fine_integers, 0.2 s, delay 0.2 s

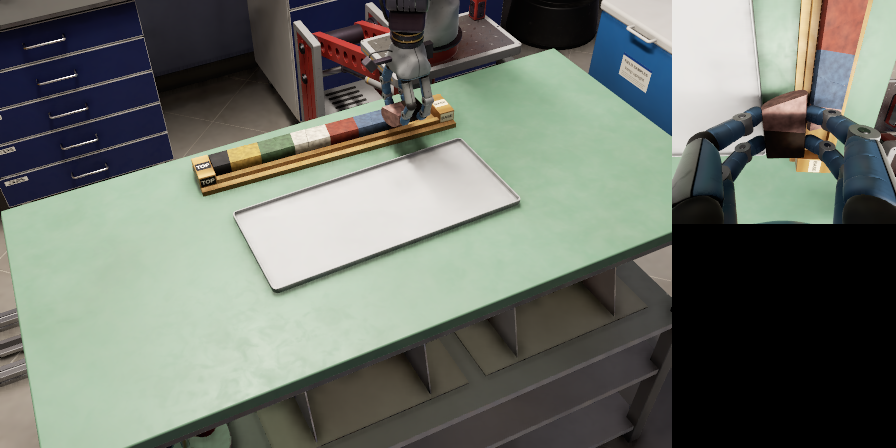R 633 -235 96, 0 0 -100, -100 -2 0, 42, tips 19 -28 146, 18 29 146, -18 30 146, -18 -28 146. Camera 1713 -820 945, -68 26 -69, 40 91 -4
63349,-23452,9570,-22405,22005,-53,4166,1862,-2819,14595,1842,2947,14600,-1842,2959,14602,-1842,-2809,14594

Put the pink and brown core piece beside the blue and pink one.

58203,-17928,8819,-21791,22632,-5,2662,1862,-1345,14137,1842,608,13900,-1842,619,13900,-1842,-636,13925
